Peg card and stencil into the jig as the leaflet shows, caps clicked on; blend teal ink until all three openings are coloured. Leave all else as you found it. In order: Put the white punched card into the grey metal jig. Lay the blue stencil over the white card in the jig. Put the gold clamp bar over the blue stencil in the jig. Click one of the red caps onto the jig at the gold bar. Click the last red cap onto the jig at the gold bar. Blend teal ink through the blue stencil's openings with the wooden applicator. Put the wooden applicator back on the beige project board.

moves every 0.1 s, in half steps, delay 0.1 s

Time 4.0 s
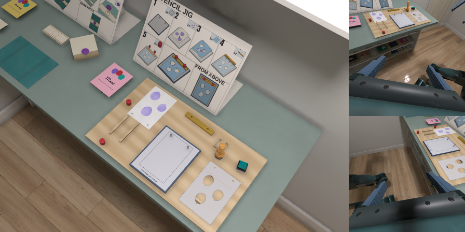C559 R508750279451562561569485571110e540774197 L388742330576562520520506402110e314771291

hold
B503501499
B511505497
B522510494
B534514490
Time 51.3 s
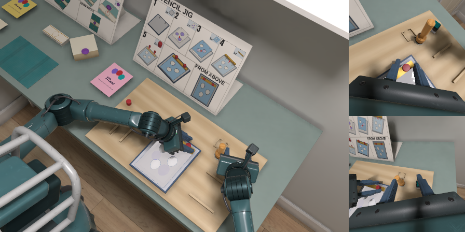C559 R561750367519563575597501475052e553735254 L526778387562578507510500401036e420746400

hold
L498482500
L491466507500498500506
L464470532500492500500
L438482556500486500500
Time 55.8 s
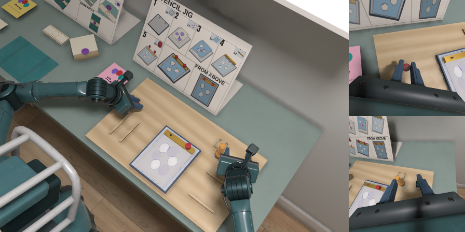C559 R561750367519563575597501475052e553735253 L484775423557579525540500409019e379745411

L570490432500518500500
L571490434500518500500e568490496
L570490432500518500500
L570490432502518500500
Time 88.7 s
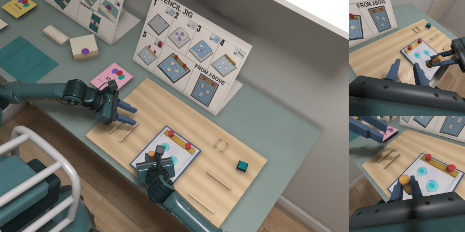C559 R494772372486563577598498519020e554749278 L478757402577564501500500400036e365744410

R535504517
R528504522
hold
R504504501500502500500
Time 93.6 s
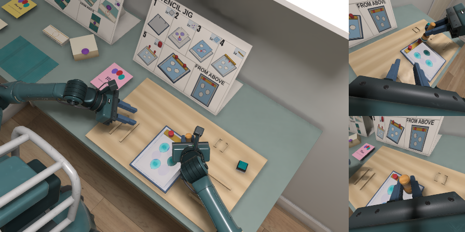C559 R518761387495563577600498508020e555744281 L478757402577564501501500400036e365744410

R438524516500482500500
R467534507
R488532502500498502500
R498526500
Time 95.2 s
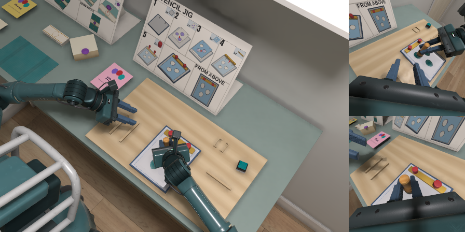C559 R505771387486563576598499519020e554749283 L478757402577564501500500400036e365744410

R506504525
R507504545
R482504529
R461504496
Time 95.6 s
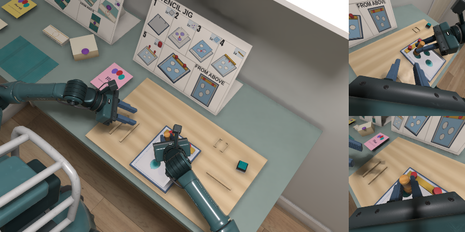C559 R505771393486563576598499519020e553750289 L478757402577564501501500400036e365744410

R475504469
R506504461
R531506489
R536506525e503486504
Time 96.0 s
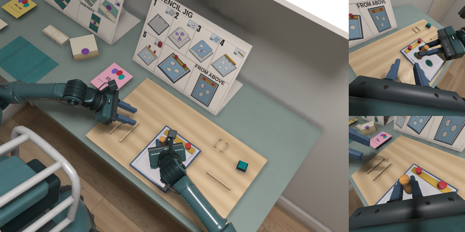C559 R504771388486563577598499519020e554750285 L478757401577564501500500400036e365744410

R510504537e498494529
R478504526
R466504491
R478504461
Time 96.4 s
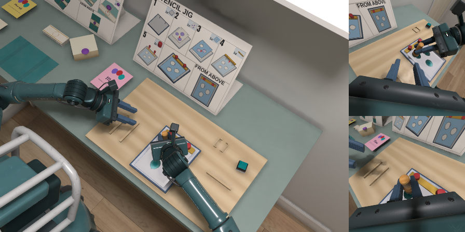C559 R502771392486563577598498519020e553750290 L478757402577564501501500400036e365744410

R511504468
R538506496
R528506526
R504504540
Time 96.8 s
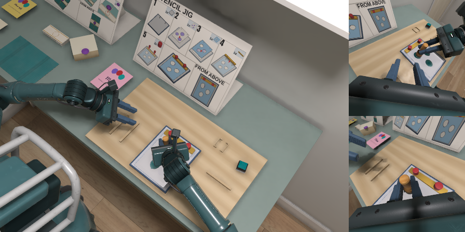C559 R506771390486563576598499519020e554749286 L478757401577564501500500400036e365744410

R474504516
R463504481
R486504464
R520506471
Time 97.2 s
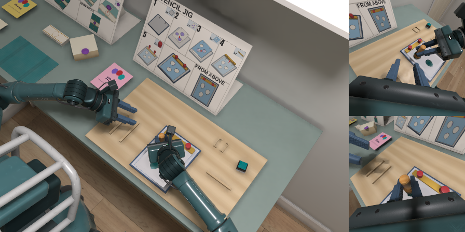C559 R502771389486563577598498519020e553751288 L478757402577564501500500400036e365744410

R533506503
R530506534
R499504535e495500533
R467504511e495502531
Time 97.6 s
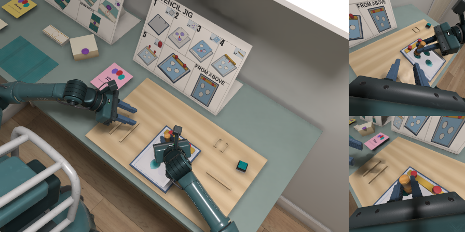C559 R506771392486563576598499519020e553750288 L478757402577564501501500400036e365744410

R466504479
R490504459
R519504479
R534504509
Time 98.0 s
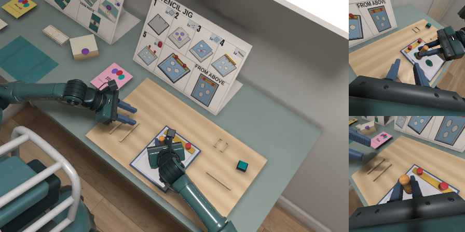C559 R503771388486563577598499519020e554750286 L478757401577564501500500400036e365744410

R529504516
hold
hold
hold
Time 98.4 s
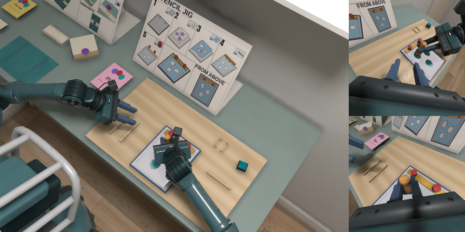C559 R506771390486563576598499519020e554749285 L478757401577564501500500400036e365744410

R502494500
R502482500
R500468502
R504462499
R525462494500506500500
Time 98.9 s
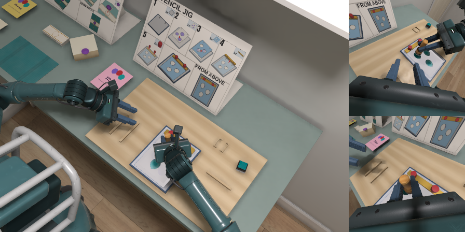C559 R507767390486563576598499519020e554747286 L478757402577564501500500400036e365744410

R551464488500514500500
R574478482500522500500
R592492478500526500500e504482449
R597502475500526500500e503480443
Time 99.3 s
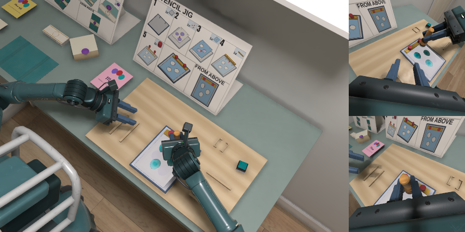C559 R519761386495563577600499507020e556743278 L478757402577564501500500400036e365744410

R598500477500528500500
R600500476500528500500
R599502475500528500500
R599502473500528500500
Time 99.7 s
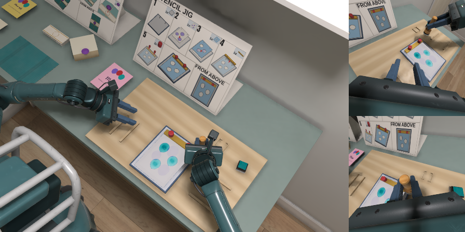C559 R541761381511563577599499487020e556741267 L478757402577564501500500400036e365744410

R597500475500528500500
R597500475500528500500
R595502475500526498500
R581512477500522498500
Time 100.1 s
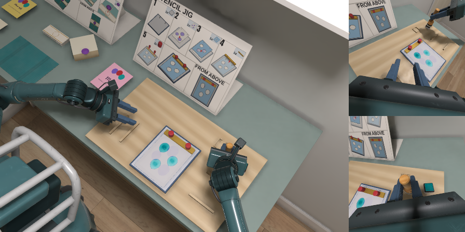C559 R562761375526563573594500466020e555739261 L478757402577564501500500400036e365744410

R560522483500518500500
R533526491
R510524496
R500526500
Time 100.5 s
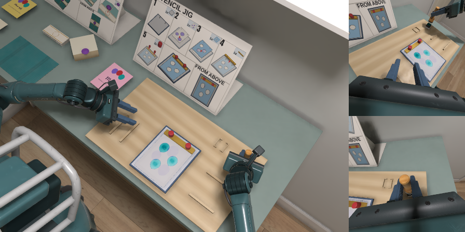C559 R573765372534563570590499457020e554740259 L478757402577564501500500400036e365744410

R500524500
R500516500
hold
hold
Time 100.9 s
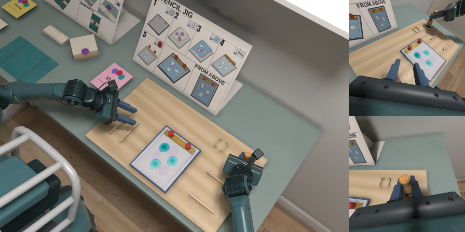C559 R573768372534562570590499457020e554741259 L478757401577564501500500400036e365744410

hold
hold
hold
hold
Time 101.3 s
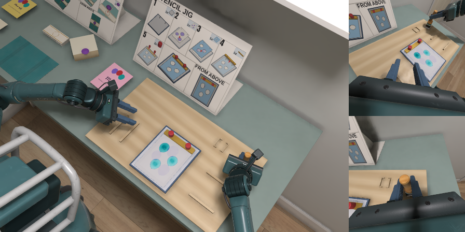C559 R573768372534562570590499457020e554741259 L478757401577564501500500400036e365744410

R500496500
R498484500
R486476502500496500500
R468480505500490500500
